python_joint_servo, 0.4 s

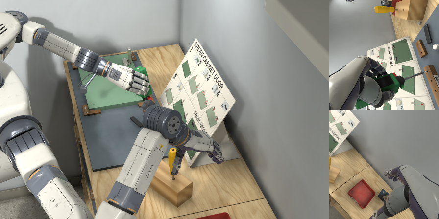R joints 9 83 27 115 84 -92 22, 435 -448 345, 0 0 -100, 100 0 0, 96, tips 15 -12 123, 21 106 124, 4 106 125, -13 107 122, -28 104 102. L joints 81 58 -95 119 28 -21 -1, 582 116 182, 79 -7 -60, -5 98 -18, 36, tips 18 -20 124, 20 -71 125, 4 -69 125, -12 -67 122, -28 -66 109. Torso joints 700. Base. Camera -156 -1297 1328, 40 68 -61, 86 -51 0
right.servo_j([0.163, 1.443, 0.473, 2.011, 1.463, -1.608, 0.379])
right.gripper.move(0.096)
right.move_thumb(0.015, -0.012, 0.123)
right.move_index(0.021, 0.106, 0.124)
right.move_middle(0.004, 0.106, 0.125)
right.move_ring(-0.013, 0.107, 0.122)
right.move_little(-0.028, 0.104, 0.102)
left.servo_j([1.412, 1.014, -1.666, 2.072, 0.497, -0.369, -0.023])
left.gripper.move(0.036)
left.move_thumb(0.018, -0.020, 0.124)
left.move_index(0.020, -0.071, 0.125)
left.move_middle(0.004, -0.069, 0.125)
left.move_ring(-0.012, -0.067, 0.122)
left.move_little(-0.028, -0.066, 0.109)
torso.move(0.700)
base.move(0.000, 0.000, 0.000)

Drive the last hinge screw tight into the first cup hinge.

right.servo_j([0.163, 1.440, 0.476, 2.012, 1.462, -1.611, 0.379])
left.servo_j([1.453, 1.030, -1.682, 2.087, 0.537, -0.370, -0.042])
left.gripper.move(0.021)
left.move_thumb(0.017, -0.053, 0.113)
left.move_index(0.020, -0.053, 0.120)
left.move_middle(0.005, -0.061, 0.122)
left.move_ring(-0.012, -0.065, 0.121)
left.move_little(-0.027, -0.065, 0.109)
